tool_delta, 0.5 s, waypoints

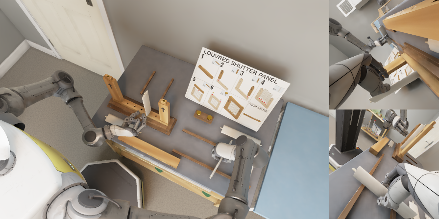R 238 1072 232, 0 100 0, -88 0 48, 9, tips 14 21 135, 22 47 127, 6 47 125, -11 44 72. L -131 944 401, 54 3 84, -84 2 54, 15, tips 16 -33 134, 25 -64 136, 6 -64 135, -11 -41 63. Base. Camera 1100, -2 91 42, 100 2 0

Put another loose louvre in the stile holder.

R500495474499500499499t500500500i500500500m500501500r500500499 L500500500500499500501t500500500i500500500m500500500r500500500 B500500500
